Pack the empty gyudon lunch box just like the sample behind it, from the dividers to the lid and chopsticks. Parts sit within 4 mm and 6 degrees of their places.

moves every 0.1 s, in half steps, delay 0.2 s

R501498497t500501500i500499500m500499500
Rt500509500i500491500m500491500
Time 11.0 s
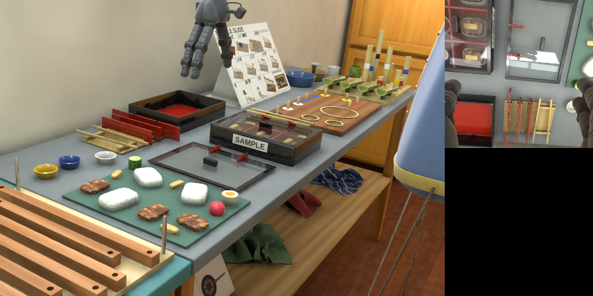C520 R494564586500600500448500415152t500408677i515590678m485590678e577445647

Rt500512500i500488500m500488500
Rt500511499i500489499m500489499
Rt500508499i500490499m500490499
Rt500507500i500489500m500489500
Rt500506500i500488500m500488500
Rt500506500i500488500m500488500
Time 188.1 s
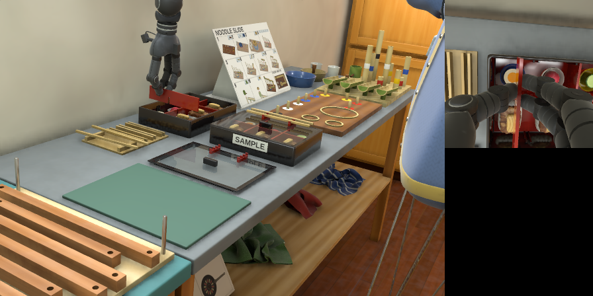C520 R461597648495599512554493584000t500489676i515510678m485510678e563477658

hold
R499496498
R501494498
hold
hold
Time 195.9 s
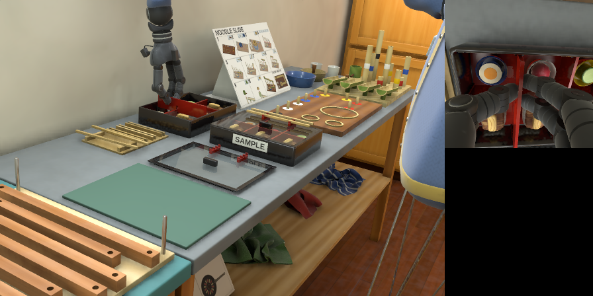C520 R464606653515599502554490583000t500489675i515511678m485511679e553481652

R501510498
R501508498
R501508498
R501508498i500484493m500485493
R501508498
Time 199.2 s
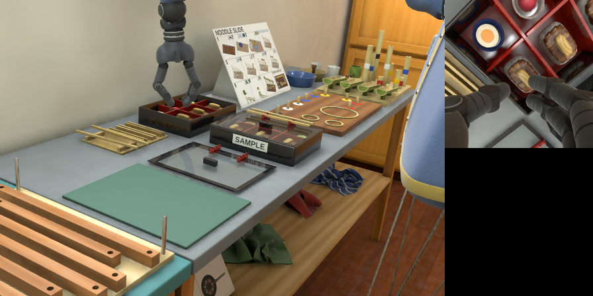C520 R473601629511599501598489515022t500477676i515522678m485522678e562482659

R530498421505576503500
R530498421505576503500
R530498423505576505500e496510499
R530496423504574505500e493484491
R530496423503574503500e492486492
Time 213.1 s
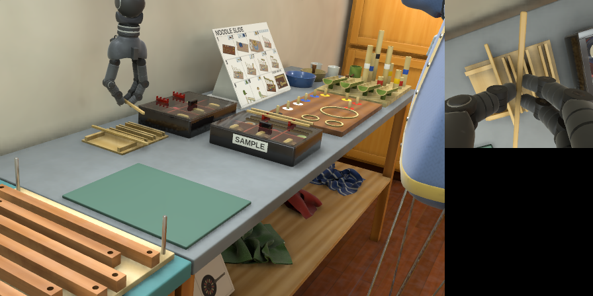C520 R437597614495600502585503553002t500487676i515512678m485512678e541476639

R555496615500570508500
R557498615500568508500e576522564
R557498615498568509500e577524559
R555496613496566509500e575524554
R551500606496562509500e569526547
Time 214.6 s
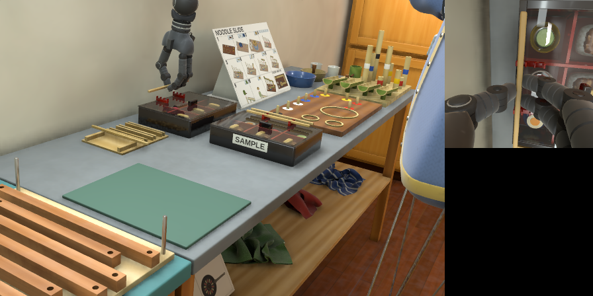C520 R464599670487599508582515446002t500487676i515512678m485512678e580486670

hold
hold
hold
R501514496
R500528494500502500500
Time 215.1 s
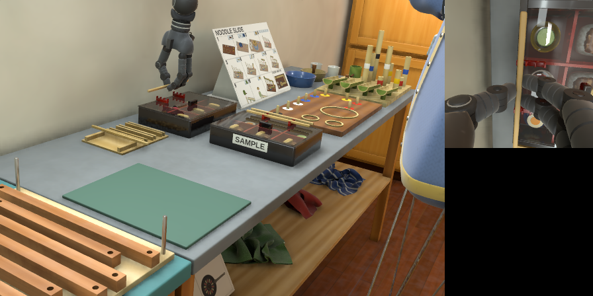C520 R464598670487599508583515446002t500487676i515512678m485512678e579486670

R500532494
R501522496t500508497i500493498m500492497
R501510498501500502500t500503499i500498499m500497499
Rt500499500i500501500m500501500
Rt500498500i500502500m500502500
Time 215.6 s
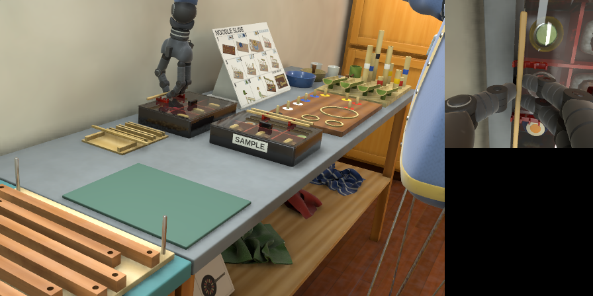C520 R463605670487599508582515445003t500486676i515512678m485512678e578489670

Rt500497500i500503500m500503500
Rt500496500i500504500m500504500
hold
Rt500499500m500503500
hold
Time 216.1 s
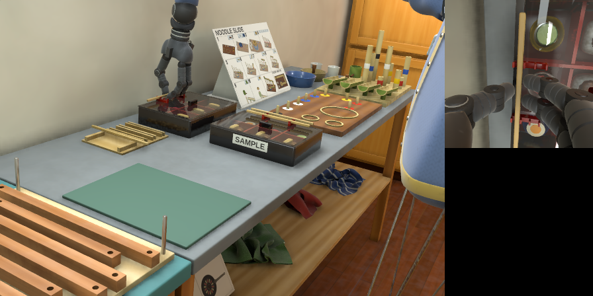C520 R463605670487599509582516445011t500482677i515516678m485516679e579490671

hold
hold
Rt500499500
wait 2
R498472492500496500500
R493452481501490498500t500501500m500499500
R471452442502464493500e454470469
R451470400505436488500e421466448
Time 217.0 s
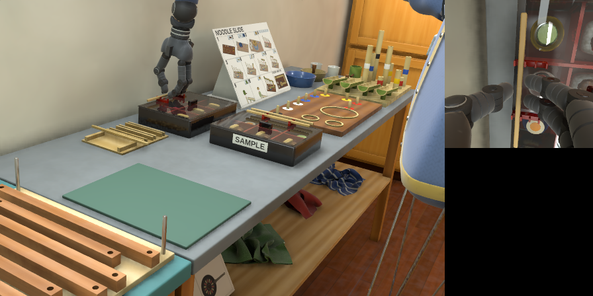C520 R463602669486599508583516447014t500481677i515517678m485518679e579489671

R436484377505422488500
R435494373504418486500
R437498374503418487500
R437498372501416489500e401486416
R439496372500416492500e406482410
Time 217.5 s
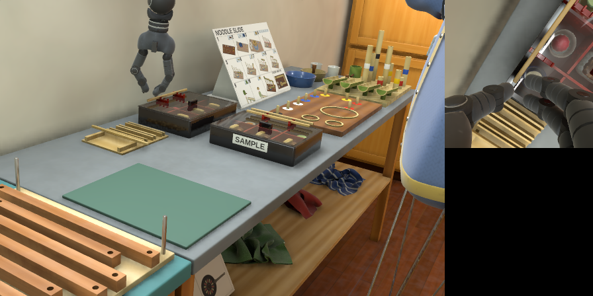C520 R449597643493600505600507504013t500482677i515517678m485517679e561481658

R439498372498418492500
R438504376498420492500
R441516386496424493500
R460532418496446495500
R479540456498470499500
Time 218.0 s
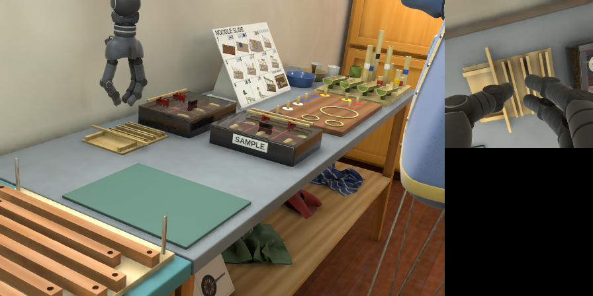C520 R432598610499600501571500570013t500482677i515517678m485517679e537476634

R496528487
R501508496
hold
hold
R514512490502500499500
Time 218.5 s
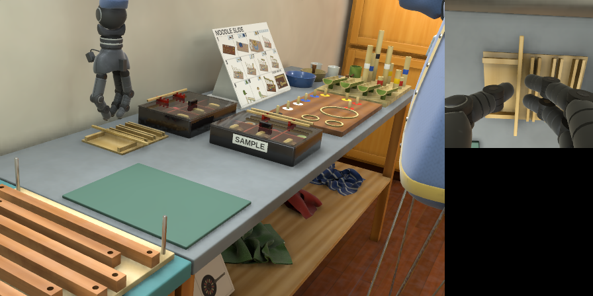C520 R428605602500600499556500583013t500482677i515517678m485517679e528480625

R524528483
R524540483
R518542489501502502500t500505500i500495500m500495500
R510542493m500494500
R503536497t500506500i500494500m500494500
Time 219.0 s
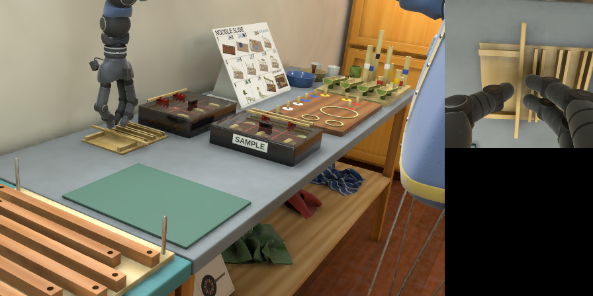C520 R432611599501600500556500583012t500482677i515517678m485517679e529482626

R501520498t500505500i500494500m500494500
Rt500501499i500499499m500498499
Rt500506497i500497498m500495497
R501500498t500511495i500494497m500492496
Rt500514494i500492497m500490496
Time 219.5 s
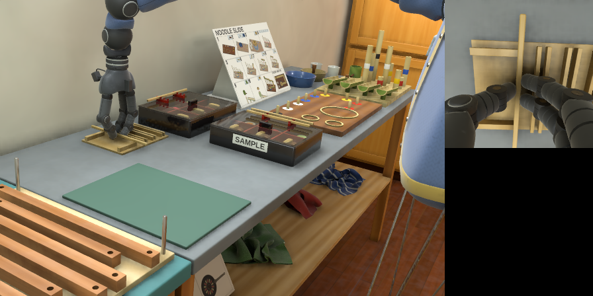C520 R432618599500600500556500583004t500485678i515512678m485512679e528487627

R501498498
hold
Rt500512495i500491497
R501494498
R501476498
R502450501
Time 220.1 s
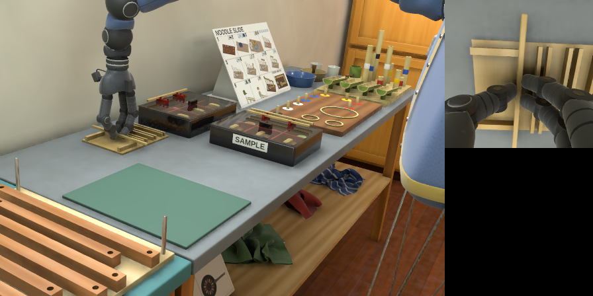C520 R432618599500600500556500583002t500487677i515512678m485512678e528487627

R510418514500510500500e517454508
R520400534500524500500
R537414564500544500500
R551448592499562498500
R558480608499572498500
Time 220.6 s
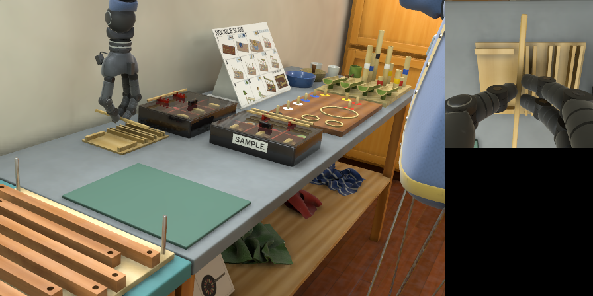C520 R434603602499600500563500578002t500487677i515512678m485512678e533477630

R559492612500576500500
R563496613500576500500
R563496611500576500500e566522564
R563496611499576498500e564522557
R561498612499576498500e560526552
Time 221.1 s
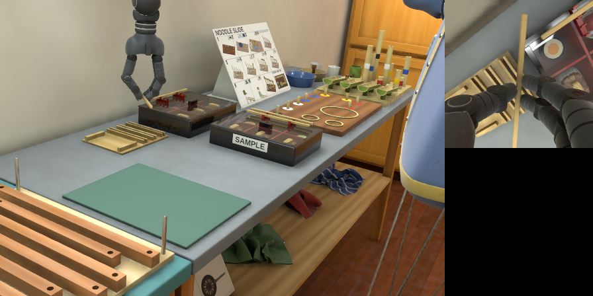C520 R449597630499600500596501527002t500487677i515512678m485512678e551479650

R560498610499574498500e562528549
R558498602502570499500e558520542
R545500579502554499500
R531500551502538499500
R515500523502520499500
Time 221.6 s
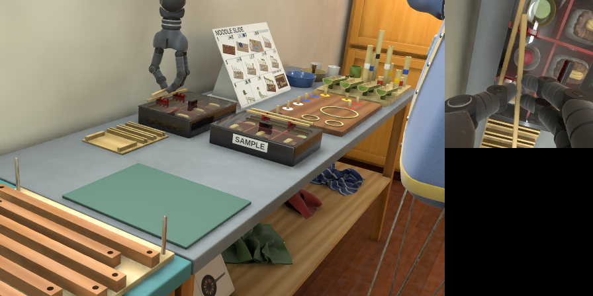C520 R464597659499600499592500460002t500487677i515512678m485511678e570483664

R504498507
hold
R501496498
hold
R505500496507498510500
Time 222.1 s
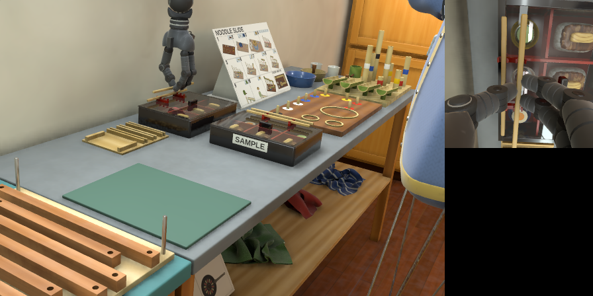C520 R468598666500600500583500445002t500487677i515512678m485511678e574485667

R507506494515498523500
R512514492521498531500
R512518490524498535500
R507522490515498525500
R502522493t500509496i500493497m500493497
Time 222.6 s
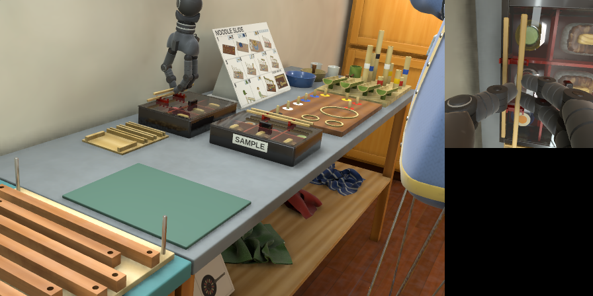C520 R469600666487599509583516446002t500487677i515512678m485511678e584486672

R499514496t500503499i500498499m500497499
R499504496501500502500t500499500i500501500m500501500
Rt500498500i500502500m500502500
R503496497t500497500i500503500m500503500
Rt500497500i500503500m500503500
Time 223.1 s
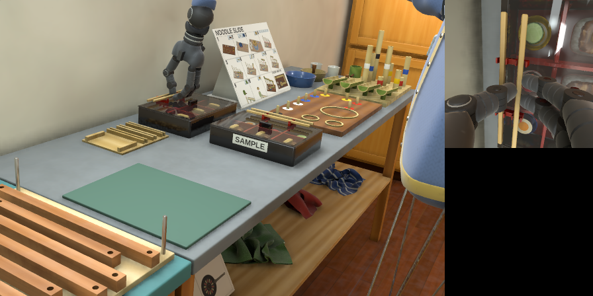C520 R469604666476596516581529449004t500486677i515513678m485512679e590490676

Rm500503500
hold
hold
hold
hold
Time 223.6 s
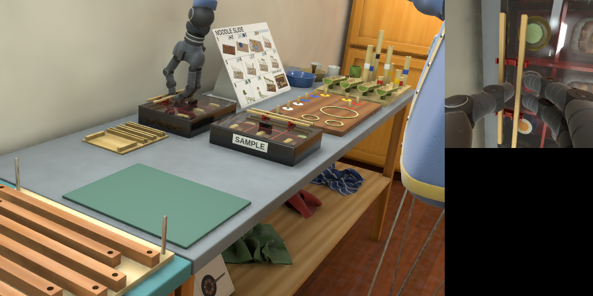C520 R470604666476596516581529449012t500482677i515516678m485516679e590490676

hold
R501476498
R502452499499500498500t500497500i500503500m500503500e499480496
R509418504495500491500t500489500i500512500m500511500e495460491
R516396512489500482500t500481500i500520500m500519500e490450486
R524386518485500475500t500482500i500518500m500518500e475446478
R529392521481500470500m500512499e461424463
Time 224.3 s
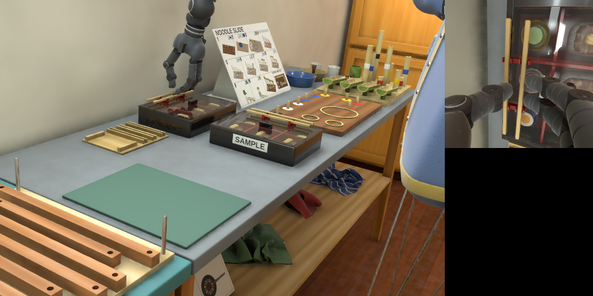C520 R470596666478596514581526448019t500478677i515520678m485520679e591485675

R525414516482500474500e457420458
R516436512488502480500e462434461
R510466507495502489500m500501500e473468477
hold
R504496499
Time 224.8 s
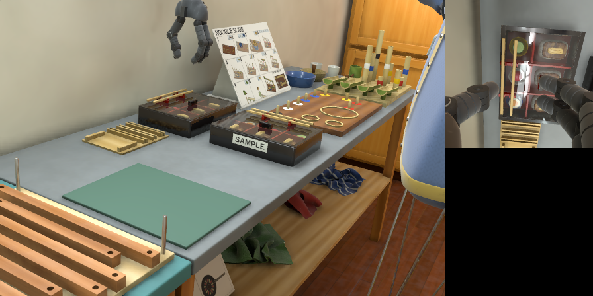C520 R476573670497600500584502446054t500461677i515537679m485537678e585467668

hold
hold
hold
hold
hold
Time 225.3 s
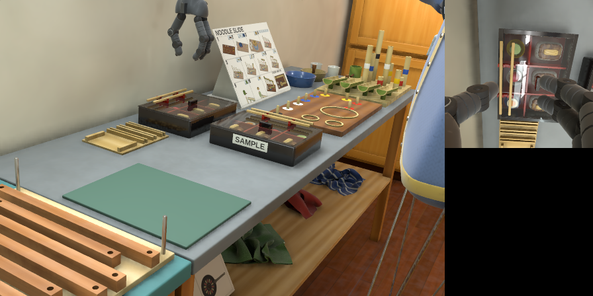C520 R477572671499600499584500446055t500461677i515537679m485538678e584465667

hold
hold
hold
hold
hold
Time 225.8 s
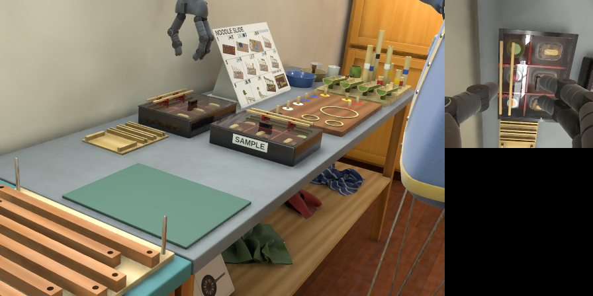C520 R477572671499600500584500446055t500461677i515537679m485538678e584465667

hold
hold
hold
hold
hold
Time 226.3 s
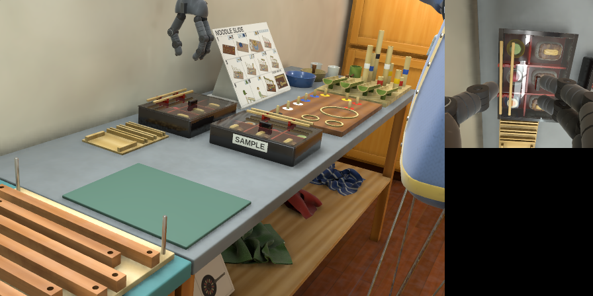C520 R477572671499600500584500446055t500461677i515537679m485538678e584465667

done
